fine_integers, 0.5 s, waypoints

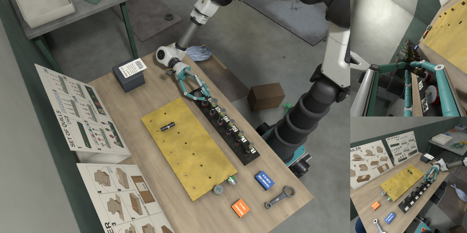R 348 -302 84, -4 100 -3, 1 -3 -100, 13, tips 0 -14 199, 11 5 199, -12 5 199. Base. Camera 765 130 946, -25 -43 -87, -82 57 -4
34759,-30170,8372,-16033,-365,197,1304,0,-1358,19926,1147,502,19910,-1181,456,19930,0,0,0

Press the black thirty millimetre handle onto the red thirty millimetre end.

34620,-30234,6458,-16096,-341,223,0,0,-463,19674,-570,136,19288,641,41,19319,37,61,-2
